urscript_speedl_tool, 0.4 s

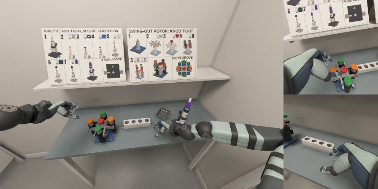R 85 520 347, -65 76 -3, -3 1 100, 27, tips 12 12 105, 13 66 105, 5 36 62, -8 34 55. L -301 325 312, 59 76 26, 39 1 -92, 27, tips 13 -12 104, 13 -66 105, 5 -36 62, -8 -34 55. Base. Head -12 35. Camera 612, 0 58 82, 100 0 0

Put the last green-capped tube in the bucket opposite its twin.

halt
